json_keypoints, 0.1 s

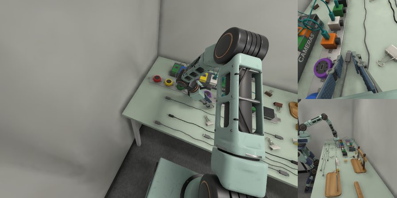R 561 -9 24, 19 -68 -71, -96 -26 0, 30. Base. Camera -14 163 726, 53 22 -82, 38 -92 0
{"arm": {"points": [538.1, 73.4, 108.4, 584.9, -2.0, 23.7, 536.3, -15.3, 23.8]}, "base": [0.0, 0.0, 0.000]}

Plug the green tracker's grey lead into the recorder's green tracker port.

{"arm": {"points": [538.4, 72.7, 107.1, 580.1, -3.3, 21.7, 541.1, -14.0, 21.8]}, "base": [0.0, -0.1, 0.000]}
